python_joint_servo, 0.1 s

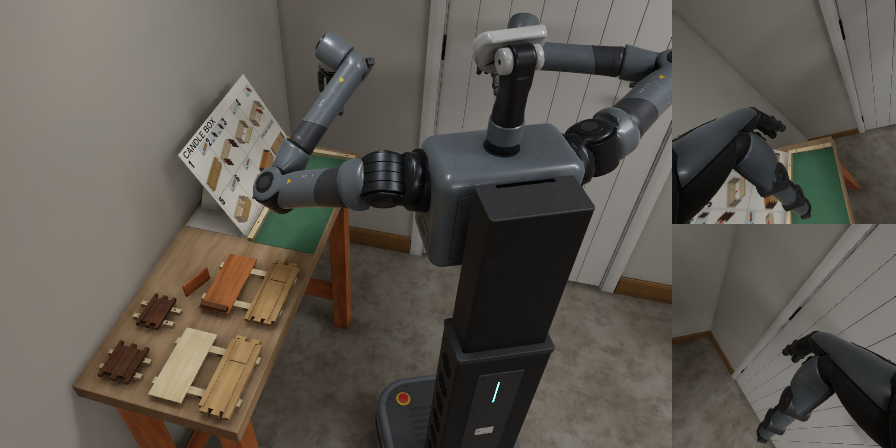R joints 81 82 -71 126 67 -70 69, 579 -182 302, 0 0 -100, 100 0 0, 96, tips 17 -13 122, 29 106 123, 6 107 125, -18 107 121. L joints 32 55 -9 127 50 -101 43, 549 257 313, 0 0 -100, -100 0 0, 96, tips 17 13 122, 29 -106 123, 6 -107 125, -18 -107 121. Torso joints 722. Base. Camera -805 415 1162, 71 -7 -70, -13 -99 -3
right.servo_j([1.411, 1.431, -1.242, 2.197, 1.172, -1.215, 1.202])
right.gripper.move(0.096)
right.move_thumb(0.017, -0.013, 0.122)
right.move_index(0.029, 0.106, 0.123)
right.move_middle(0.006, 0.107, 0.125)
right.move_ring(-0.018, 0.107, 0.121)
left.servo_j([0.559, 0.955, -0.153, 2.212, 0.872, -1.767, 0.746])
left.gripper.move(0.096)
left.move_thumb(0.017, 0.013, 0.122)
left.move_index(0.029, -0.106, 0.123)
left.move_middle(0.006, -0.107, 0.125)
left.move_ring(-0.018, -0.107, 0.121)
torso.move(0.722)
base.move(0.000, 0.000, 0.000)

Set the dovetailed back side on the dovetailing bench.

right.servo_j([1.411, 1.430, -1.242, 2.199, 1.170, -1.217, 1.205])
left.servo_j([0.556, 0.956, -0.150, 2.214, 0.873, -1.766, 0.745])
base.move(0.000, 0.000, 0.126)
